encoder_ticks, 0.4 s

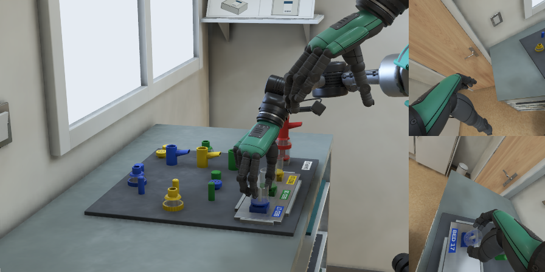R joints 78 55 -72 119 -109 61 -161, 468 -81 70, 0 2 -100, 70 71 2, 45, tips 15 16 124, 24 76 125, 6 76 125, -10 41 59, -22 40 54. L joints 110 68 -57 116 87 -105 46, 422 265 336, -1 0 -100, -100 -3 1, 96, tips 15 12 123, 21 -106 124, 4 -106 125, -13 -107 122, -28 -104 102. Torso joints 258. Base. Camera 678 1174 553, -7 -96 -28, -100 8 -2
2933,2672,1227,3402,805,2741,220,45,15,16,124,24,76,125,6,76,125,-10,41,59,-22,40,54,3298,2821,1397,3366,3032,858,2576,96,15,12,123,21,-106,124,4,-106,125,-13,-107,122,-28,-104,102,258,0,0,2048

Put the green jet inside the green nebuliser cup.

2965,2677,1253,3368,835,2777,227,32,15,24,124,24,69,125,6,69,125,-10,40,66,-21,39,59,3298,2820,1397,3366,3032,858,2576,96,15,12,123,21,-106,124,4,-106,125,-13,-107,122,-28,-104,102,258,0,0,2048
